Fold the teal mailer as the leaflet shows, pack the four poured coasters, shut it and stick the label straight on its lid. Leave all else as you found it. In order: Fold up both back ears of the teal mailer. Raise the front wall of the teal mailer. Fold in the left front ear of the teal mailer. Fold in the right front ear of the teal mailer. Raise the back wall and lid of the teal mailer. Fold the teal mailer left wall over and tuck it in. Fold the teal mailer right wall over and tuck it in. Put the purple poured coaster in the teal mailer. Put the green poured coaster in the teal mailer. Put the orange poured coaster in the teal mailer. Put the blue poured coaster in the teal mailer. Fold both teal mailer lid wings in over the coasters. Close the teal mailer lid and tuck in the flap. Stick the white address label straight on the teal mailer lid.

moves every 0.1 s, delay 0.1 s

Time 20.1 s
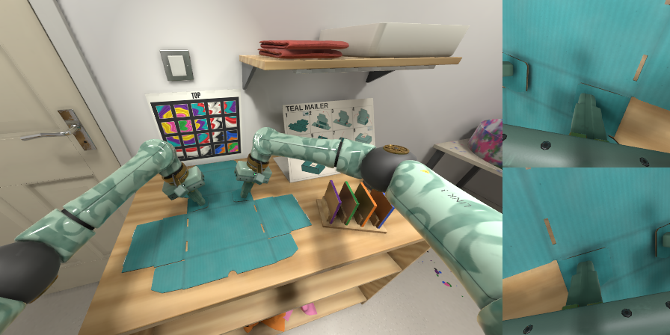C536 R492608351467594492410466475000e568549312 L459608341533594510409534475000e413567270 E485536

R500478500503500487500 L502480499496500513500
R503468500505500485500 L497469498496500516500
R509466501505500484500 L491466496496500516500
R511465502504500485500 L488465496496500515500
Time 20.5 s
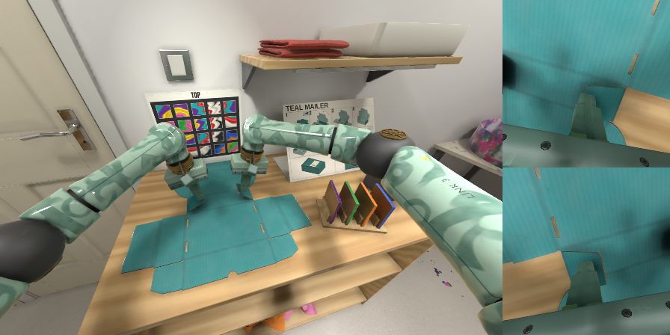C536 R493599351484599497405483474000e563541312 L458599340515599505405516474000e417559273 E485536

R512467501503499487500 L489467495496501513500
R511479495502494495500 L493479487499508507500
R509492489501487504500 L498492479501515500500
R508499486500484508500e530504499 L500499475502518496500
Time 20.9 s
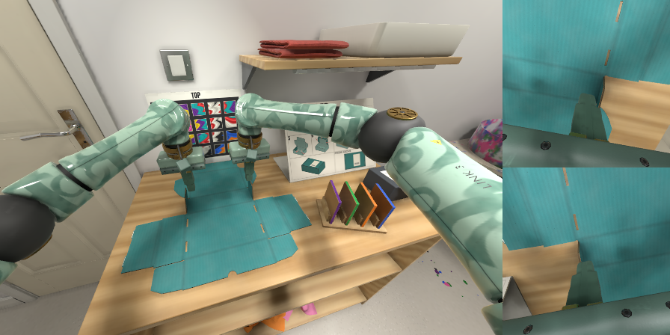C536 R498588350496600500406496467000e560531312 L454589336501600502402501481000e418548276 E485536

R508499486499484509500e529505498 L502499474501519496500
R508499485499484509500 L503500473501520497500
R507499485499484509500 L505500474501519497500
R506500486500483509500 L509503474501519499500
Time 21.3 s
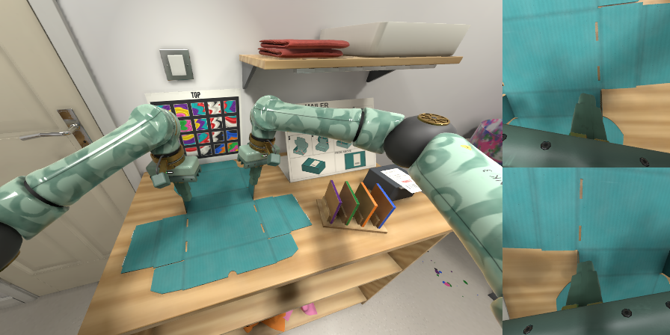C536 R501588344483599498417484446000e573534311 L455588326506600503401506509000e408552271 E485536

R503501487501483508500 L513504475500520501500
R499503489502483508500 L515505475499520502500e500509498
R495504490504483507500 L515505475500519502500
R493505491504484507500 L515505475500519501500
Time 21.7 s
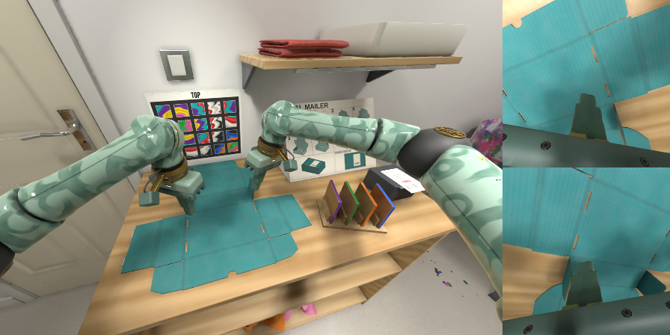C536 R502589339472596494436477426000e581539310 L460590315506600502407505537000e405556269 E485536

R494505491505484506500 L514505475500519502500
R494505491505483506500 L514505475500519502500
R494505490505483507500 L515504476500519502500
R494505490504483507500 L515504476500519502500e506506502
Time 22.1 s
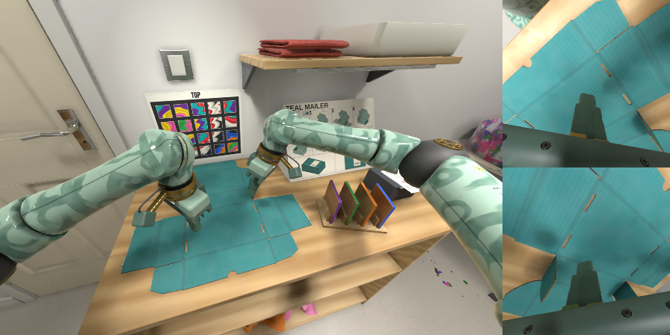C536 R499591335465593493459478411000e584544309 L467592305503600501421502561000e405558268 E485536

R494505491504484506500 L514505476500519502500e506507502
R493505490505484507500 L514506475500519502500e507507502
R493506490505483507500 L515508475500519502500
R492509492506483506500 L516513473500519501500
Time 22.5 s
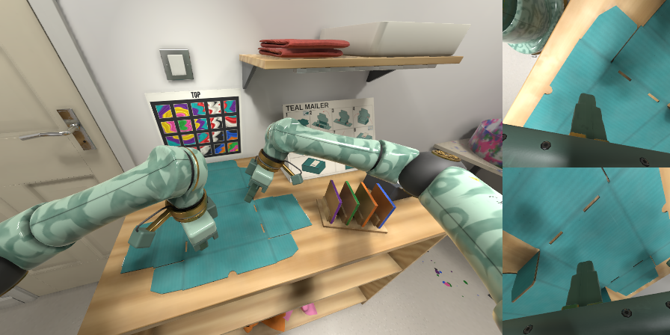C536 R497593331458590490484482403000e586550308 L473595294500600501442499581000e408560269 E485536

R489514493506484505500 L515518473500519500500
R487518494507484505500 L515521472499519500500e510524496
R487520495508484505500 L515519474499518500500e510520497
R487521495508484505500 L510511483500511500500e506510499
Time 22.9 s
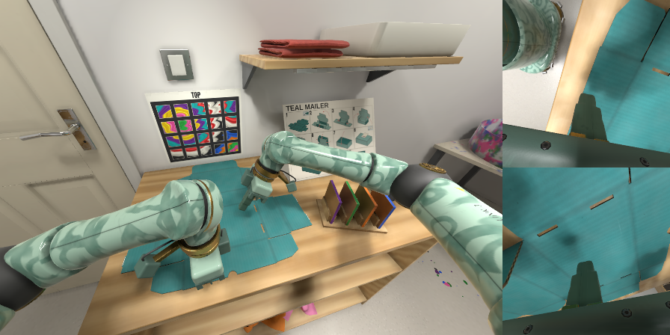C536 R492600329454588488509491401000e584557307 L480603283500600500467500594000e412568268 E485536

R487521495507485504500 Le502503500
R491519497505491502500 L500500499
R497516499502497501500 L500500500500500500500
R500510500
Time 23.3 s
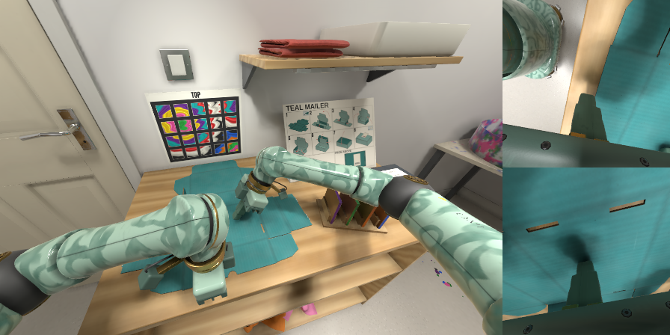C536 R487608327452587487527501404000e581564307 L481605280500600501473499596000e413570268 E485536

R501508500
hold
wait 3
L499500501
L499500502
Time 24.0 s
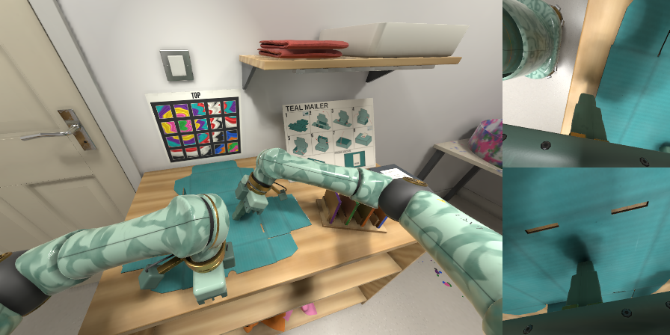C536 R487608328451586487527501404000e581565307 L481605281500600501473499596000e413571268 E485536

hold
hold
hold
L495509499499500500500
L491517498
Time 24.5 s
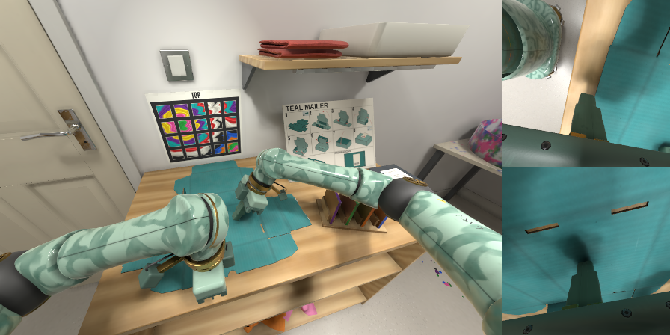C536 R487608328451586487527501404000e581565307 L481605281500600501473499596000e413571268 E485536

L493517499
L497511501
L499505506
L498502510
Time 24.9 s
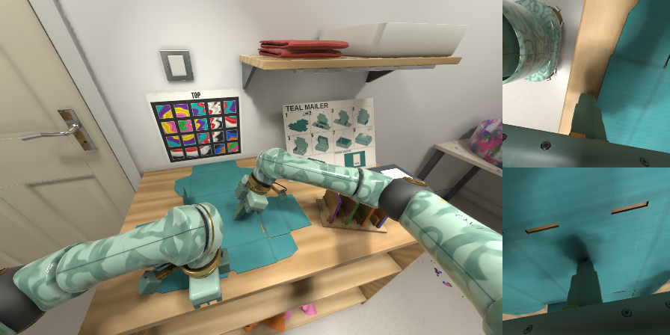C536 R487608328451586487527501404000e581565307 L478611280500600500473500596000e411576265 E485536

L498500509
L499497507
L499491506
L499486506
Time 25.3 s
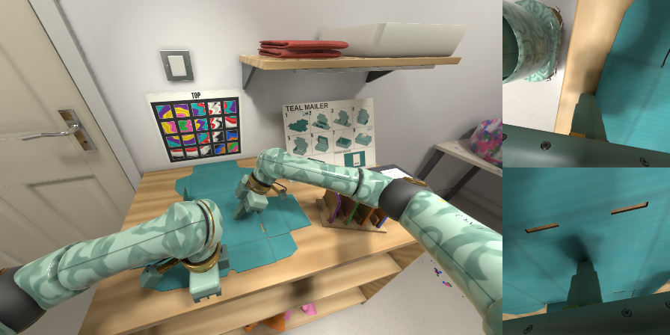C536 R487608328451586488527502404000e581565307 L478611282500600499473501596000e411576265 E485536

L499483508e500489505
L498482510
L498482512
L499484511
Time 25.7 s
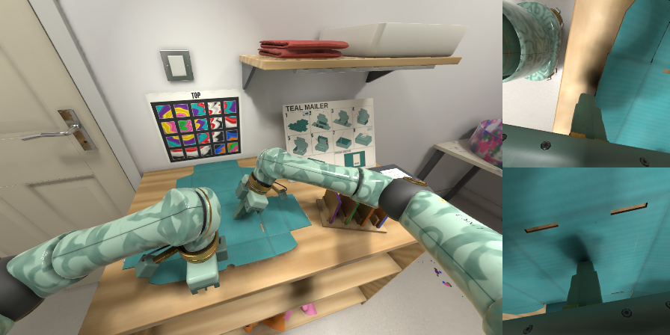C536 R487608329451586488526502404000e581565307 L477605284500600498473502596000e411571267 E485536

L502493499505500500500
L505505487508500501500
L505518484509500502500
L502524492510500503500
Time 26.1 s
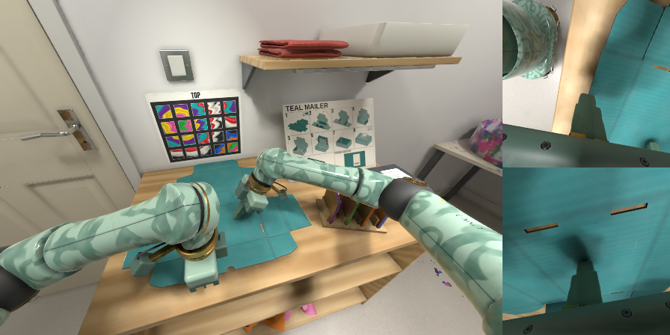C536 R487608328451586488527502404000e581565306 L478602283499600504473496596000e410568268 E485536

L498519504
L496508512502500500500e498505497
L496495514
L497486512
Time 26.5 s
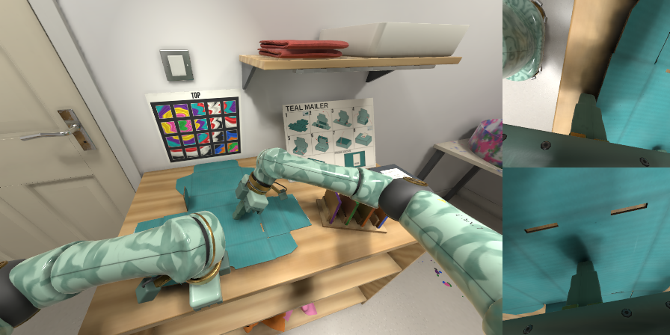C536 R487608328451586488527502404000e581565307 L478610283496599513473487595000e410573266 E485536

L496480516
L495480521
L494481528
L492485534e501493503
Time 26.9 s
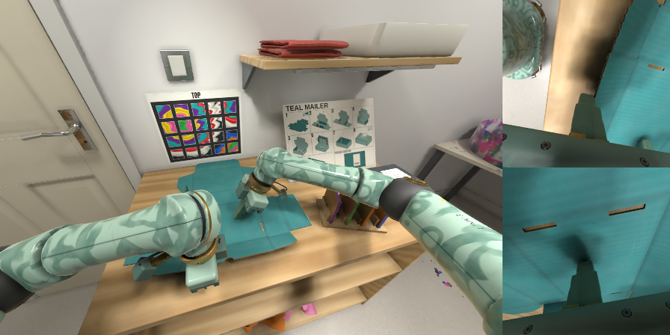C536 R487608329451586488526502404000e581565307 L476602288497599511474488596000e409566269 E485536

L490493538e503503500
L490501537e505509499
L491506532e506512499
L492511527e507515498
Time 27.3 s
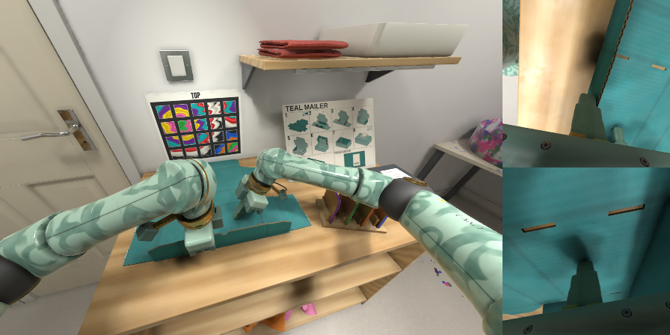C536 R487609328451586488526502404000e581565307 L473598301497599512473487596000e410565269 E485536

L493515521e507518496
L494517517
L495513511
R500508498 L496510507
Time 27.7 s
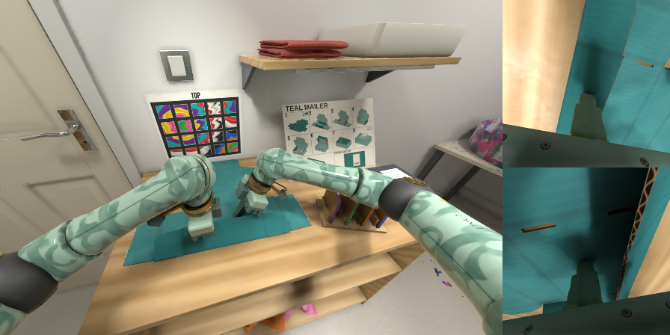C536 R487609329451586488526502404000e581565307 L471603310497599513474487596000e413571268 E485536

hold
L497506503
L499497497
L501488489
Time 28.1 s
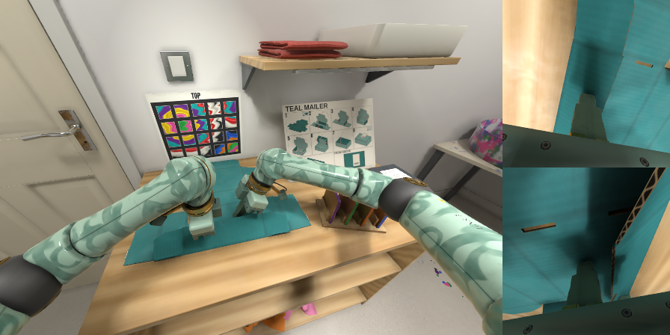C536 R487609329450586488526502404000e580565307 L471604311497599513474487596000e414572268 E485536

L504485479
L506487472
L508494469e494490501
L508501468e497496500
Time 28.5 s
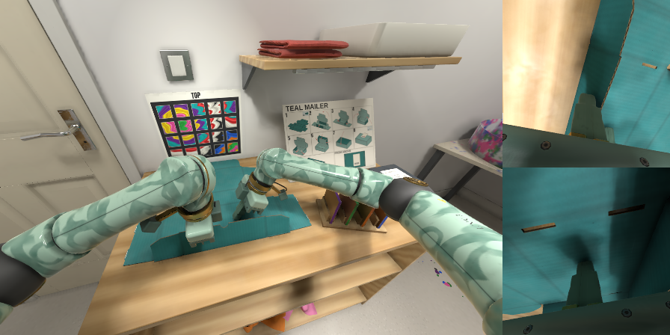C536 R487608328451586488527502404000e581565307 L472598303497599513473486595000e410565269 E485536

L507506472e498500499
L506509478e500503499
L504506488e501503499
L501502496
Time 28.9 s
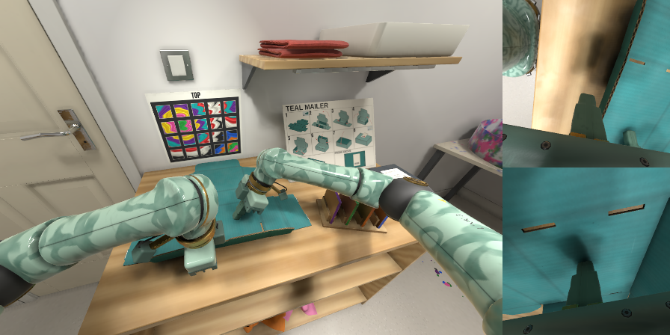C536 R487608328451586488527502404000e581565307 L475600291496599514473486595000e409565269 E485536

L500500499
hold
hold
hold
L486504498500501494515
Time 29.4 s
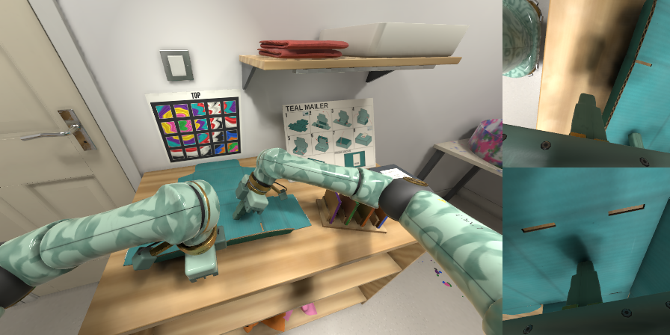C536 R487608328451586488527502404000e581565307 L476601290497599513473487595000e409566269 E485536

L473507495500502487500
L466509493499502485500e463541454
L468509494499502485500
L468509494499502485500
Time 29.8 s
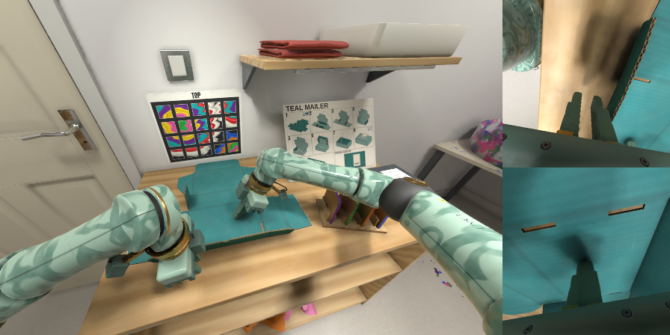C536 R488608328451586488527502404000e581565307 L467603288512599512474491596015e399576256 E485536

L467509493500502486500
L467508493500502486500e482522449
L469507496499502486503e488517455
L476505510499501491500
